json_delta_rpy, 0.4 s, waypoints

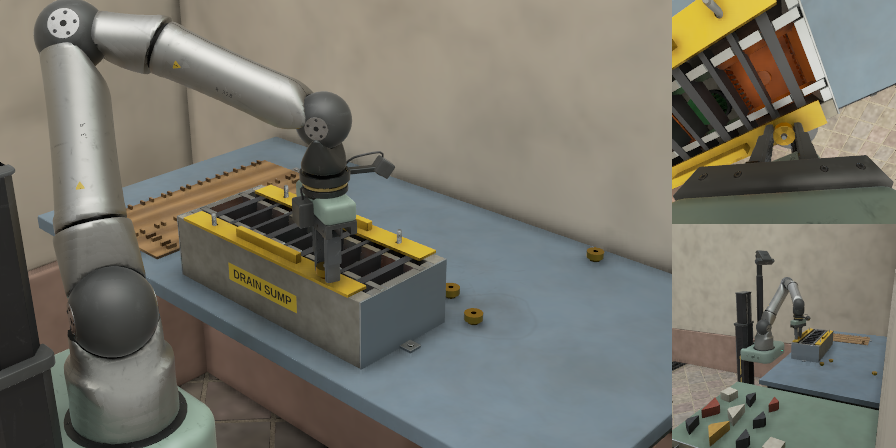R 342 -85 123, 0 0 -100, -36 -93 0, 28. Base. Camera -528 -1011 777, 63 65 -42, 72 -70 -2

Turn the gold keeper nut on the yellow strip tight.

{"arm": {"rotation": {"roll": -0.1, "pitch": 0.1, "yaw": 0.0}, "grip": 0.39}, "base": {"forward": 0.0, "left": 0.3, "turn_left": 0.0}}
